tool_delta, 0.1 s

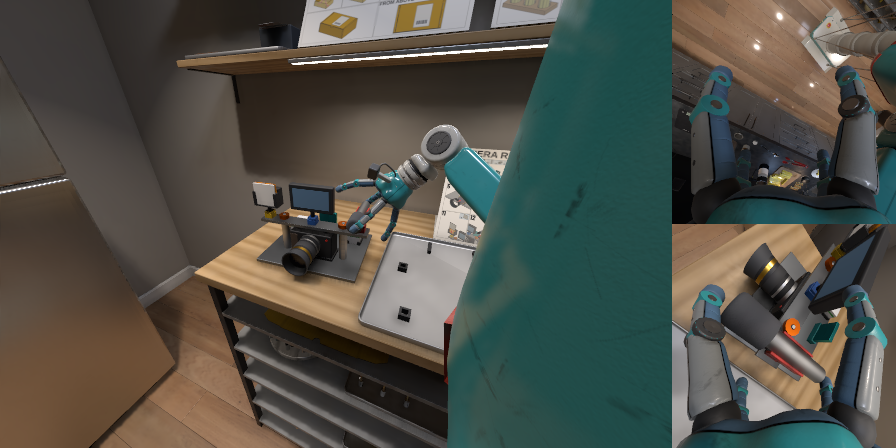R 61 228 476, -66 72 22, 32 0 95, 126, tips 0 -79 120, 78 0 120, 0 77 121, -79 0 120. L -447 -240 -296, 0 100 0, 57 0 82, 126, tips 0 73 123, 73 0 123, 0 -73 123, -73 0 123. Base. Head -55 28. Camera 387, 0 47 88, 100 0 0

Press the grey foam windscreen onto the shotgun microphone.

R500500500t500500500i500500500m500501499r501500500 L500500500 B500500500
